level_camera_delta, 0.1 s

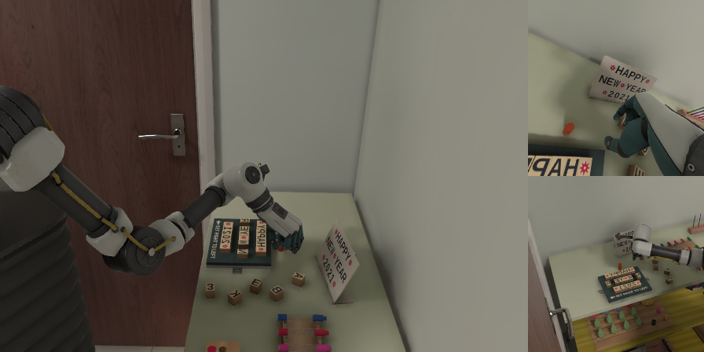R 71 696 944, 2 100 6, 95 0 -32, 20, tips 15 22 124, 15 71 125, 7 44 74, -10 40 65, -22 40 58. Base. Camera 1583, 1 46 89, 100 -2 0

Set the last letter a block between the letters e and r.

R520501459502513499499t500500500i500499500m500500501r500500501l501500502 B500500500
